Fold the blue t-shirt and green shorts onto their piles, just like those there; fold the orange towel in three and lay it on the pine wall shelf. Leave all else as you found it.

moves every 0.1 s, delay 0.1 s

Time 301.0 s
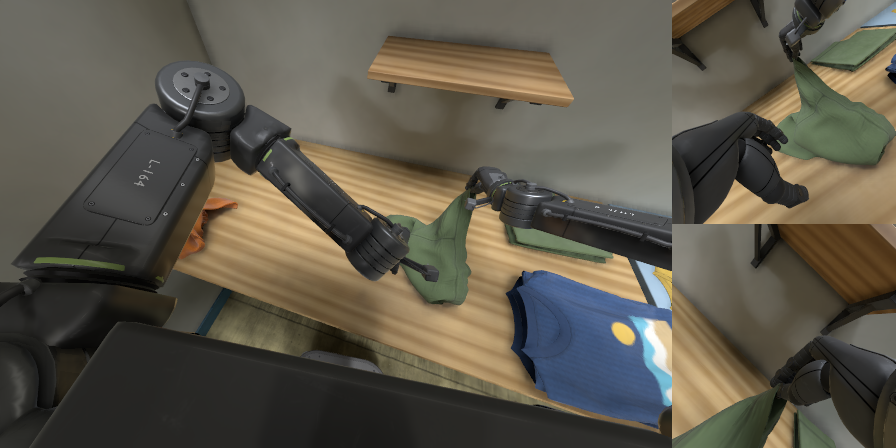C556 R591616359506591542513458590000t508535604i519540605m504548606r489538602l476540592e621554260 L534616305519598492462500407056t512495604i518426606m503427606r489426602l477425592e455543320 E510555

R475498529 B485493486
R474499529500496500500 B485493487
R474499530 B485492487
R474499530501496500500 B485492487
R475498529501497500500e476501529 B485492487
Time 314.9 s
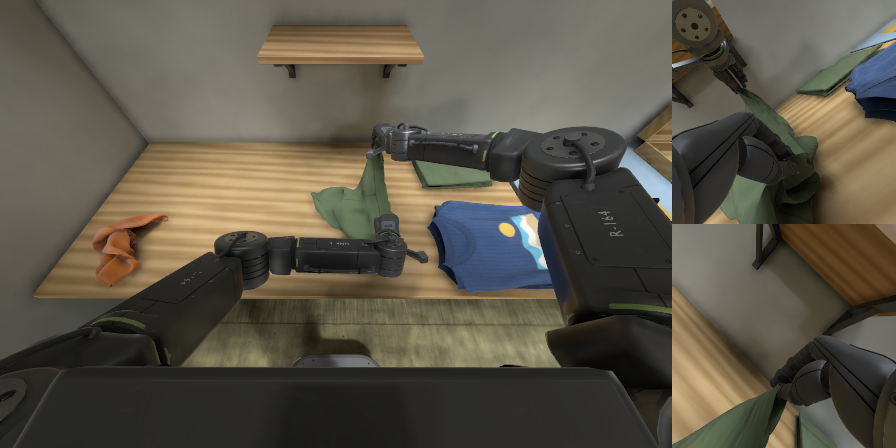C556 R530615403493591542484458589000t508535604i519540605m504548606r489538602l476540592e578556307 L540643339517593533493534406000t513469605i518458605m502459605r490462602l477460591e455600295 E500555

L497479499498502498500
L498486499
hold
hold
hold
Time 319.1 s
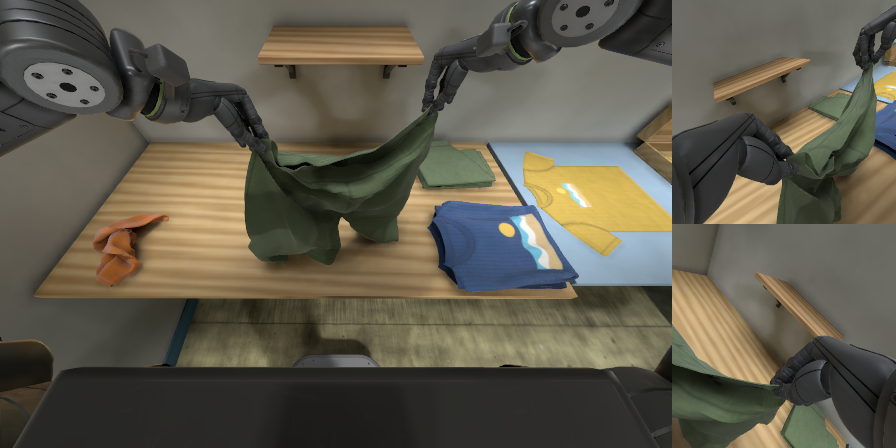C556 R539552343485599507466489593000t508535604i519540605m504548606r489538602l476540592e612520271 L470555324545589496481506402000t513469605i518458605m502458605r490462602l477460591e380543272 E500555

R492475473495499501500 L482471497498499499500
R492476474495500500500 L484473497497499498500
R491477475495500500500 L485474497
R491478476496500500500e495487494 L486475497498499499500e499492495
R491480478496499500500 L487476497498499499500
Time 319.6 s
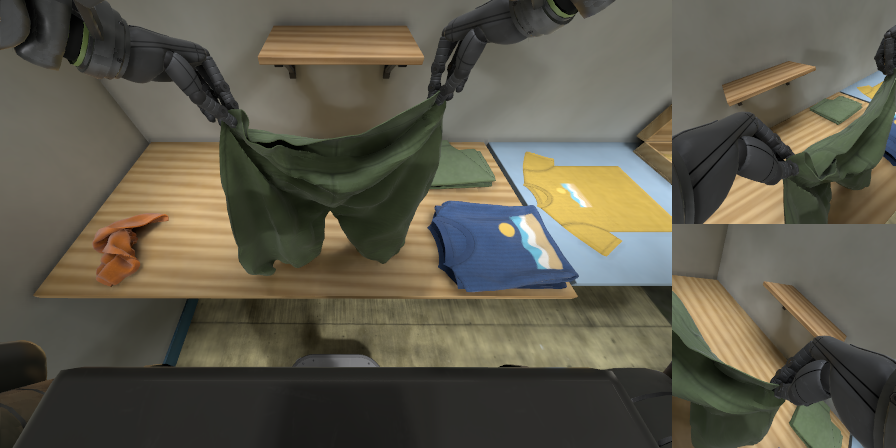C556 R536542333484599500466494594000t508535604i519540605m504548606r489538602l476540592e611516268 L463544323547588494482503402000t513469605i518458605m502458605r490462602l477460591e379541269 E500555

R492481479497500500500 L489478497
R493482480497500500500 L490479498498500499500
R493483482497500501500e495488494 L492481498
R494485484497499501500e495489494 L493483498499500499500
R496490489 L495489498e500494497
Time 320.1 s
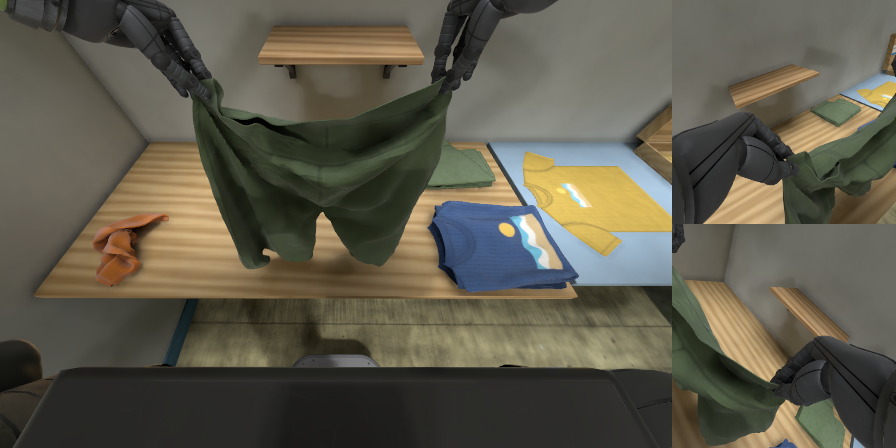C556 R532535325484599496466499594000t508535604i519540605m504548606r489538602l476540592e610512265 L458535323549587492482501402000t514469605i518458605m502458605r490462602l477460591e379538268 E500555

R498494493
hold
hold
hold
hold
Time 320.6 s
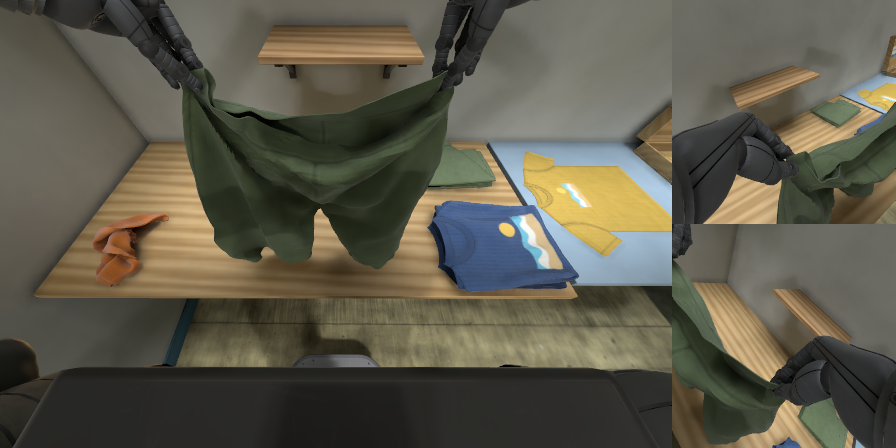C556 R531533323484598494465500594000t508535604i519540605m504548606r489538602l476540592e609510264 L457533323549587492482500402000t514469605i518458605m502458606r490462602l477460591e379536267 E500555

hold
R501500498 L501498498
hold
hold
R501499498
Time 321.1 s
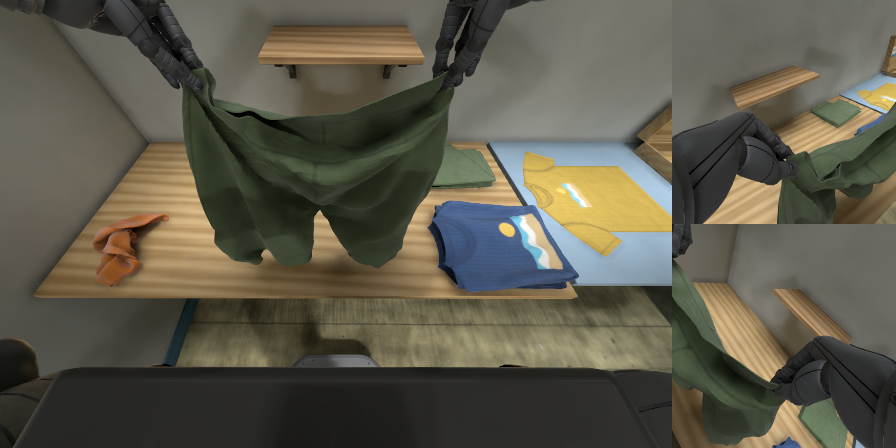C556 R532533323484598494465500594000t508535604i519540605m504548606r489538602l476540592e609510264 L458533323549587492482500402000t514469605i518458605m502458605r490462602l477460591e379536267 E500555

hold
hold
hold
hold
hold
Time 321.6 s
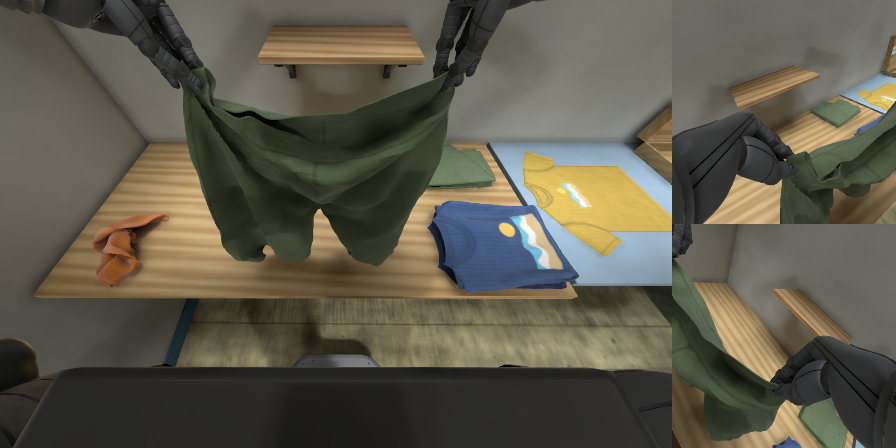C556 R532533322484598494465500594000t508535604i519540605m504548606r489538602l476540592e609510264 L458533323549587492482500402000t514469605i518458605m502458606r490462602l477460591e379536267 E500555

hold
hold
hold
hold
hold
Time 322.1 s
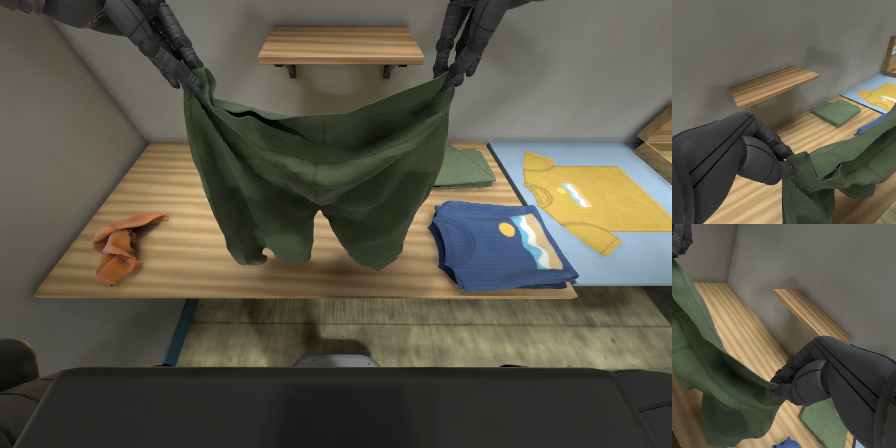C556 R532533322484598494465500594000t508535604i519540605m504548606r489538602l476540592e609510264 L458533323549587492482500402000t514469605i518458605m502458606r490462602l477460591e379536267 E500555

hold
hold
hold
hold
hold
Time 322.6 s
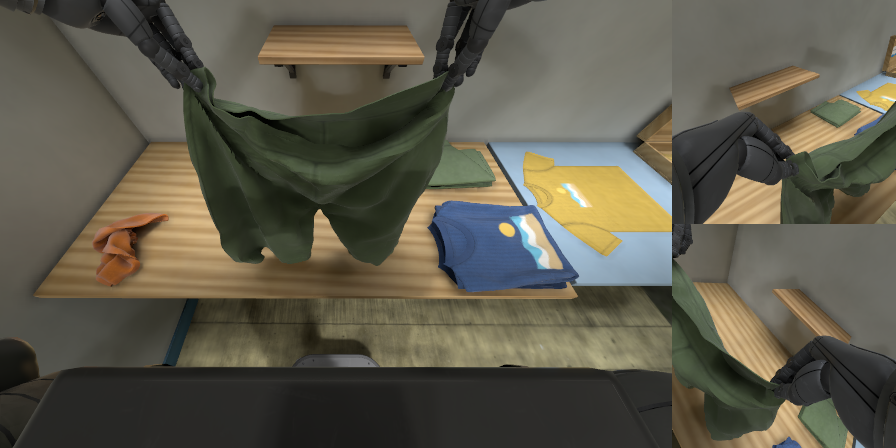C556 R532533322484598494465500594000t508535604i519540605m504548606r489538602l476540592e609510264 L458533323549587492482500402000t514469605i518458605m502458606r490462602l477460591e379536267 E500555

hold
hold
hold
hold
hold
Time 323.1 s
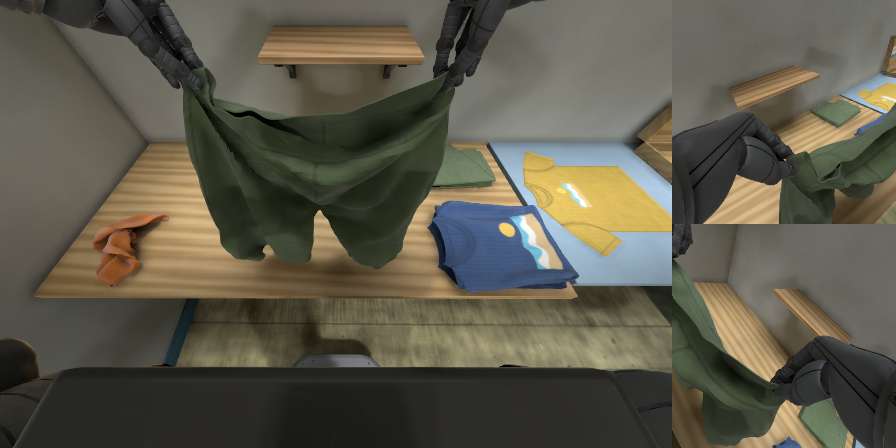C556 R532533322484598494465500594000t508535604i519540605m504548606r489538602l476540592e609510264 L458533323549587492482500402000t514469605i518458605m502458606r490462602l477460591e379536267 E500555

hold
hold
hold
hold
hold
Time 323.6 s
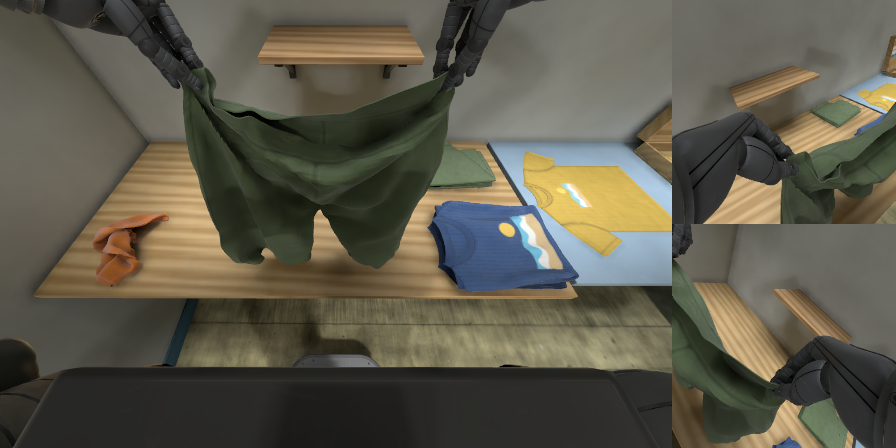C556 R532533322484598494465500594000t508535604i519540605m504548606r489538602l476540592e609510264 L458533323549587492482500402000t514469605i518458605m502458606r490462602l477460591e379536267 E500555

hold
hold
hold
hold
hold
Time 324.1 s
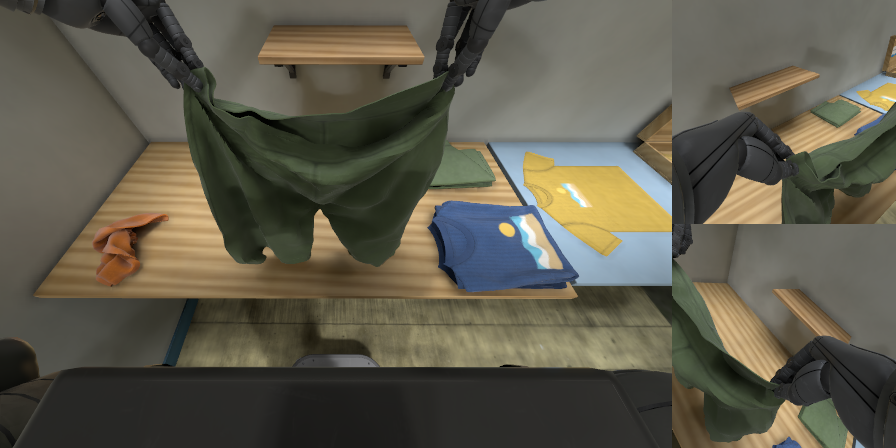C556 R532533322484598494465500594000t508535604i519540605m504548606r489538602l476540592e609510264 L458533323549587492482500402000t514469605i518458605m502458606r490462602l477460591e379536267 E500555

hold
hold
hold
hold
hold
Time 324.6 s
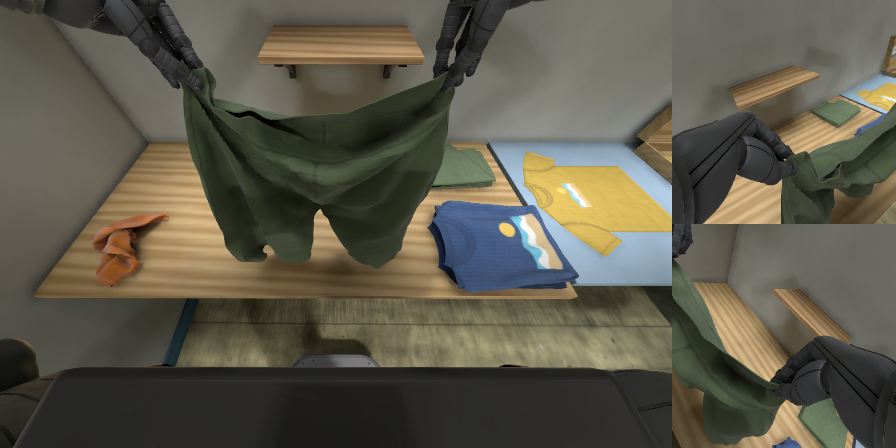C556 R532533322484598494465500594000t508535604i519540605m504548606r489538602l476540592e609510264 L458533323549587492482500402000t514469605i518458605m502458606r490462602l477460591e379536267 E500555

hold
hold
hold
hold
hold
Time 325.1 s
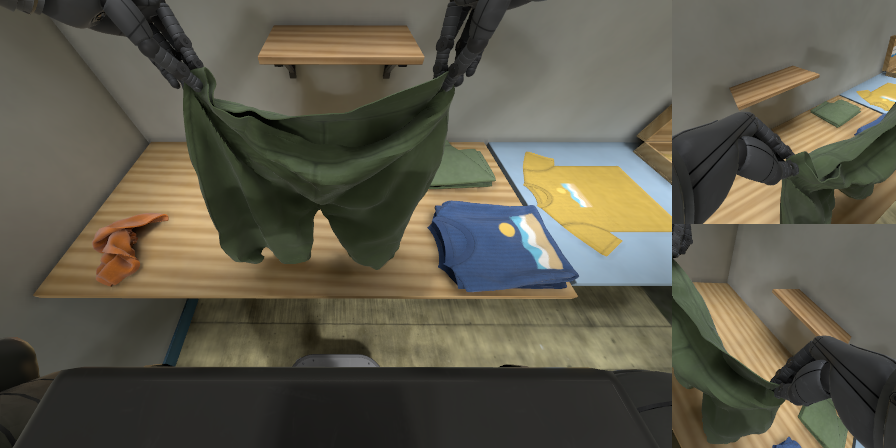C556 R532533322484598494465500594000t508535604i519540605m504548606r489538602l476540592e609510264 L458533323549587492482500402000t514469605i518458605m502458606r490462602l477460591e379536267 E500555

hold
hold
hold
hold
hold
